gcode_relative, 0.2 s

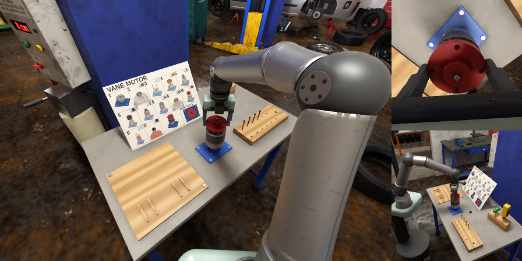R 544 89 161, -1 0 -100, 3 -100 0, 84. Base. Head 2 45. Camera 14 153 645, 70 3 -71, 4 -100 0

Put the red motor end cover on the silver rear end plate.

G91 G1 X0.1 Y-0.2 Z-4.8 A0.0 B-0.5 C0.0 S73.5
